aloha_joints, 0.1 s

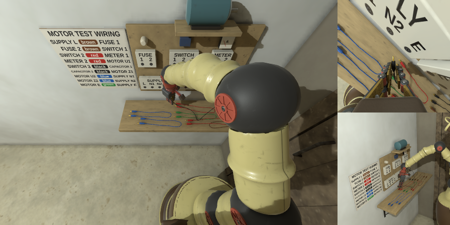R joints -18 2 29 96 -14 38 -16, 608 147 105, 31 -6 -95, 65 -71 26, 11. Torso joints 120. Base. Camera 50 191 742, 59 -3 -81, -4 -100 0
[-0.319, 0.030, 0.512, 1.670, -0.252, 0.660, -0.271, 0.09, 0.120, 0.000, 0.000, 0.000]

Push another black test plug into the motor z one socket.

[-0.250, -0.052, 0.511, 1.729, -0.210, 0.658, -0.193, 0.00, 0.120, 0.000, 0.000, 0.000]
